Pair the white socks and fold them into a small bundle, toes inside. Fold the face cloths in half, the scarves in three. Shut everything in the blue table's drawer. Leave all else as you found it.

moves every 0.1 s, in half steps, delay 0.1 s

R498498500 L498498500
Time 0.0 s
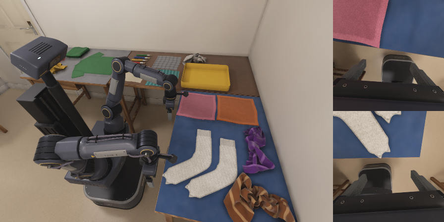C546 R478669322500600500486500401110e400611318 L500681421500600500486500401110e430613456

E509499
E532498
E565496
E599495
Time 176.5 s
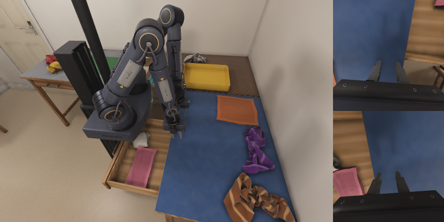C546 R508682377515599497597485479033e484547380 L517682417514599496403515521032e504555455

hold
R497500496
R500500498
hold
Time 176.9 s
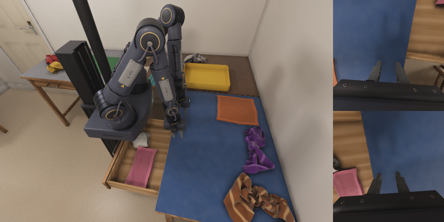C546 R508682376515599497597485479033e484547380 L517682417515599497403515521032e504555456

hold
hold
hold
R503496508 L505496509
R510494517500500502500 L513494520500500502500
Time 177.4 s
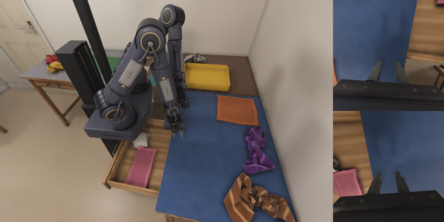C546 R508682377515599497597485479033e484547381 L518682418515599497403515521032e505555456

R520492527 L521492535
R527490533501500504500 L529492544501500504500
R534488542501500504500 L538490555501500504500
R543488548501500506500 L549488560501500506500
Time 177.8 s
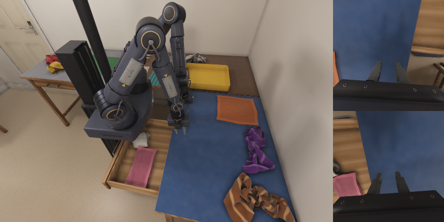C546 R514680384512599497597488479033e484547384 L524680426512599497403512521032e507555467

R548490552501500506500 L553488563501500506500
R551490549503502506500 L555490563501500506500
R553492547503502506500 L557492561503500506500
R555494545501500506500 L559494558503500506500
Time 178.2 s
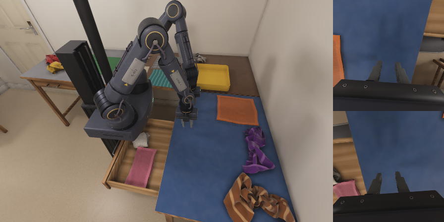C546 R525678394507600498597492478033e486550387 L536678439507600498403508521032e510558483

R557496546501500506500 L560496556503502506500
R559496546503500506500 L562496556501502506500
R563496544503500506500 L566496553501500504500
R564498539501500504500 L568496549501500504500
